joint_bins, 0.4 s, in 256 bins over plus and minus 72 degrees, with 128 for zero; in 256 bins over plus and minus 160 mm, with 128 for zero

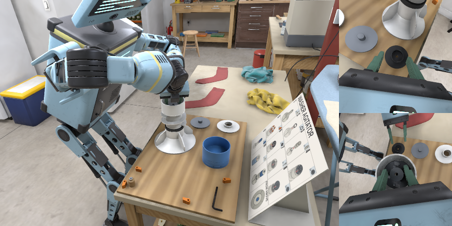R joints -38 143 60 111 -41 49 -65, 417 -65 978, -24 53 -81, 92 40 -1, 44. L joints 84 63 -90 133 -124 35 4, 371 118 825, 23 -66 -72, -95 -33 0, 62. Torso joints 408. Camera 698 -890 1443, -29 81 -51, 95 31 -5

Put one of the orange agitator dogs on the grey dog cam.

139 127 134 125 137 140 131 102 128 128 128 128 128 128 128 144 128
